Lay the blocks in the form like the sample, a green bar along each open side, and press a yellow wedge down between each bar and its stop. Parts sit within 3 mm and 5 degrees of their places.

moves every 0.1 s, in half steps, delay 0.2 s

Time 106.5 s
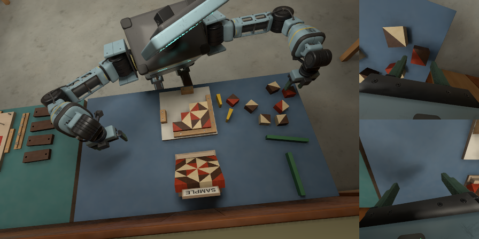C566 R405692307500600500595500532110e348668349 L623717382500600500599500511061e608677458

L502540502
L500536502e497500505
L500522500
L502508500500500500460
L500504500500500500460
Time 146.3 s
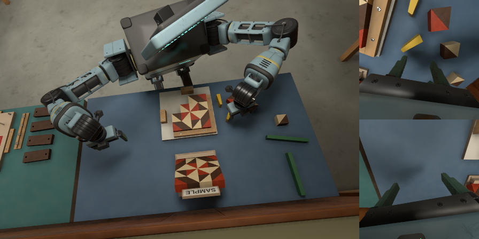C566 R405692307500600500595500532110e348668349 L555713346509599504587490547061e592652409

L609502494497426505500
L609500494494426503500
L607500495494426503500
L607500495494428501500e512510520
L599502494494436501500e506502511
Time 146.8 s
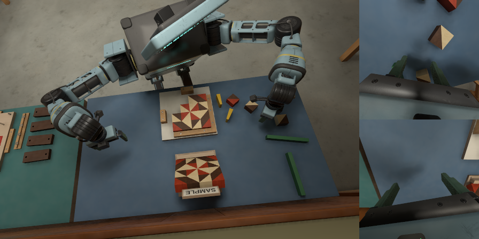C566 R405692307500600500595500532110e348668349 L585713344501600504535496593061e600659418

L584504493496448499500
L558510497498468498500
L536514497498486498500
L516512499
L504508499
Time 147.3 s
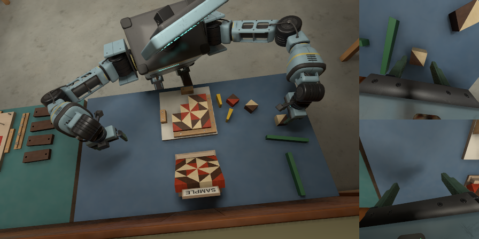C566 R405692307500600500595500532110e348668349 L604715342500600501495499600061e601661420

L500506500
hold
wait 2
L498500498
hold
hold
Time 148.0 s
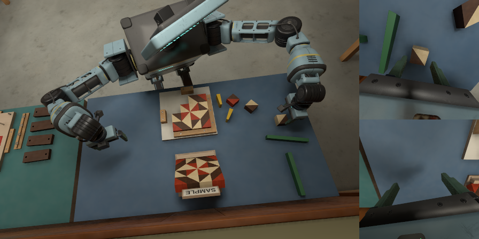C566 R405692307500600500595500532110e348668349 L605717342500600500496500600061e601661420

hold
L500518500
L500536500
L500542500
L500536500502500498500
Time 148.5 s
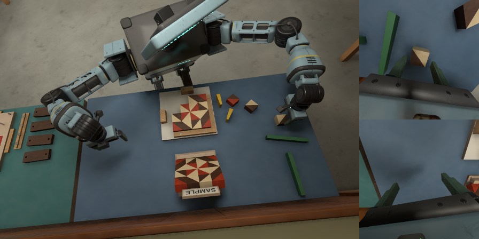C566 R405692307500600500595500532110e348668349 L604721342500600500496500600061e602663420

L500524500
L500510500500500500460
L500502500500500500460
L500500500500500500460
L500500500500500500490
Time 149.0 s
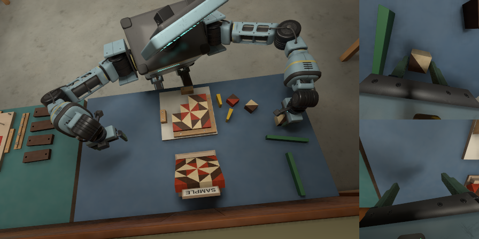C566 R405692307500600500595500532110e348668349 L605726342501600501496499600047e602665419

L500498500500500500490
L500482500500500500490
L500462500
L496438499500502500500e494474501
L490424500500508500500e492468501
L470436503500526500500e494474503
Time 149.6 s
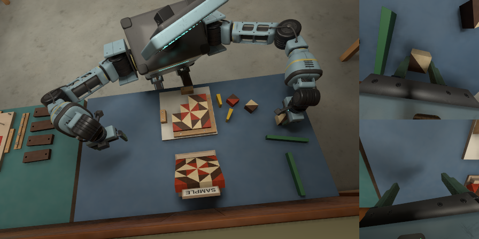C566 R405692307500600500595500532110e348668349 L605721342501600501496499600047e601662420

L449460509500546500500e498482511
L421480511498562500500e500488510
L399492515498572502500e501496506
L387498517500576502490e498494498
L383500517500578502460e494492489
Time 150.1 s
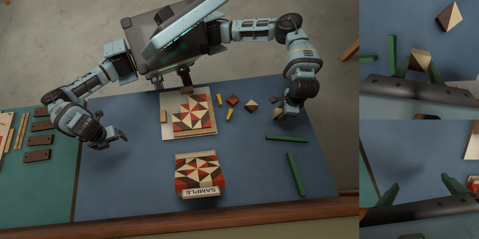C566 R405692307500600500595500532110e348668349 L590708344502600500534500594048e601658422

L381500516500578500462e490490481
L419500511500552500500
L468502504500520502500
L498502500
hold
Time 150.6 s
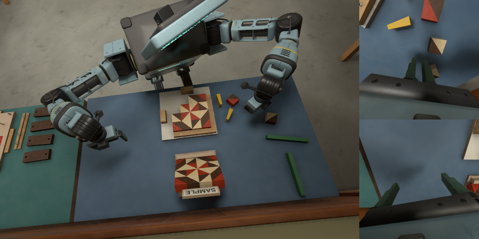C566 R405692307500600500595500532110e348667349 L564708348502600499582499558001e599656419

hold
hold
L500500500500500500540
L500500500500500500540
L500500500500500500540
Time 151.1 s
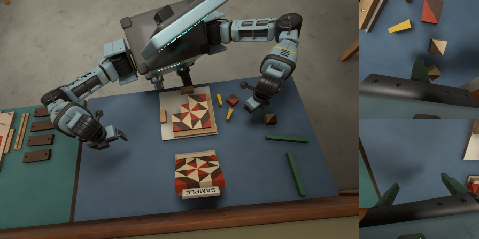C566 R405692307500600500595500532110e348668349 L564708348500600500582500558000e599656419

L500500500500500500540
L500500500500500500535
hold
hold
hold
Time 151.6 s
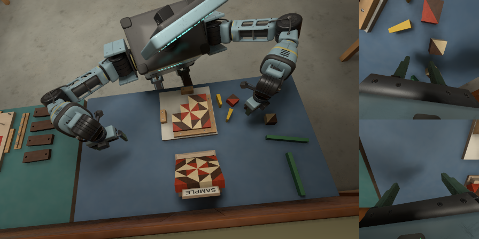C566 R405692307500600500595500532110e348668349 L564708348500600500582500558061e599656419

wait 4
L506502499500492500500
L516504497500480500500
L530506497500464500500
L544508494500450500500
L553512492502442500500
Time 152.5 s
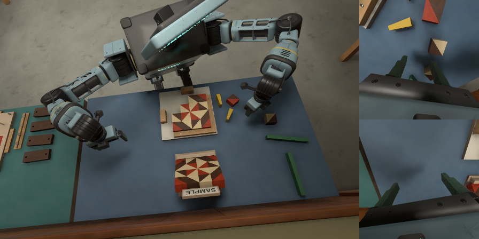C566 R405692307500600500595500532110e348668349 L567709348500600499575500566061e600657420

L561512491502438502500e503502508
L563512490500436502500
L561512491500438500500
L555514492500448500500
L547512491500458500500
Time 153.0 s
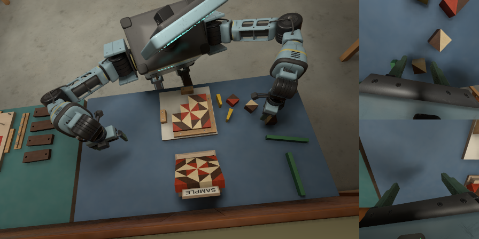C566 R405692307500600500595500532110e348667349 L582712346500600500528500596061e601659422

L534516496500474500500
L520520498500488498500
L510516498
L504510499
hold
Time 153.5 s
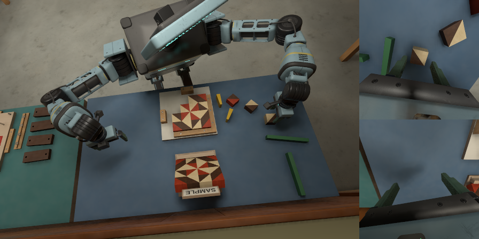C566 R405692307500600500595500532110e348667349 L592716344500600500500500600061e602661422

L500502500
hold
hold
hold
L498518500e500500498
L498534500502502500500e499504496
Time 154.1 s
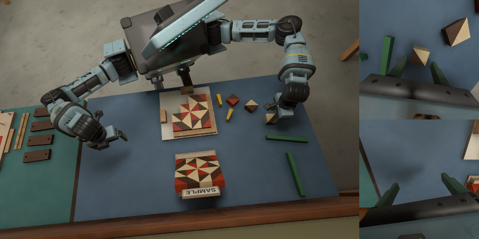C566 R405692307500600500595500532110e348667349 L592717344500600500501500600061e602661422

L500540500
L500536500500502498500
L500522502
L500508502500500500460
L500502500500500500460
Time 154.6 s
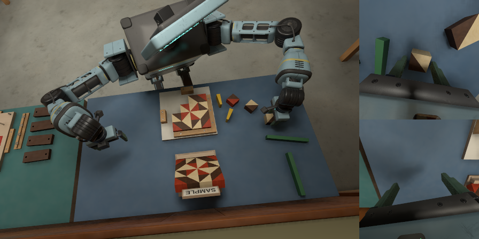C566 R405692307500600500595500532110e348668349 L592726344501600500502500600061e602663421

L500500500500500500460
L500500500500500500460
L500498500500500500490
L500482500500500500490
L500462498500500500490
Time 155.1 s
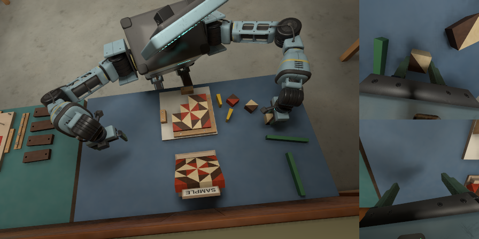C566 R405692307500600500595500532110e348668349 L592726344501600501502499600047e602664421

L498438498500502500500
L492424499500508500500e492468501
L472436505500526500500
L450458507500544500500
L427482509500560500500
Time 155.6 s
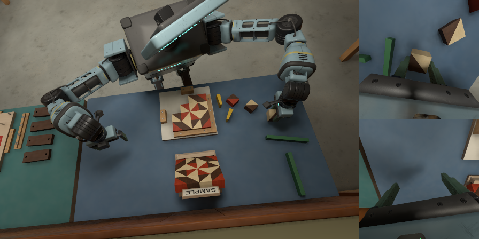C566 R405692307500600500595500532110e348667349 L589711344501600500511500599047e601658422

L409494513500572500500
L399498515500576500500e492490487
L395498515498574502500e489486482
L393500516500574502500e485486474
L393500516500576502500
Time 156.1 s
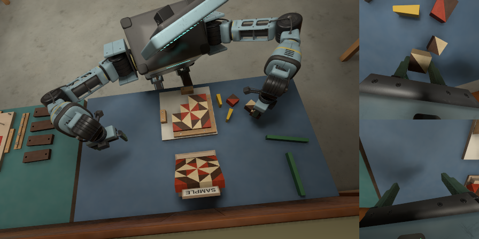C566 R405692307500600500595500532110e348668349 L565708348501600499569500572047e599655419

L395498513500576502500
L393498516500576502500
L393500516500574502500e469486451
L395498515498574500500e462484448
L395498515498576500500e457486445
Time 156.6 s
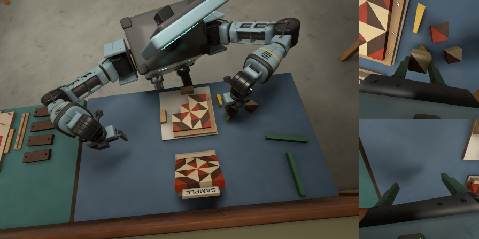C566 R405692307500600500595500532110e348667349 L536709353500600500600500508047e592652407

L393500516500576502500
L395500515500574502500
L395500515500576500500
L395498515500576500500e432494439
L395498513498574502500e424494443
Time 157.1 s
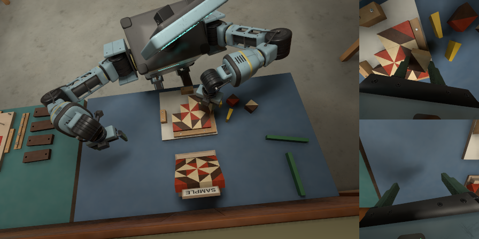C566 R405692307500600500595500532110e348667349 L506708358500600500580500440047e578651391

L395498513498574502500e423500445
L397500515498574500500e417504448
L407500513500566500500e421506456
L421500511500552502500e431508466
L443502509500532502500e449504479
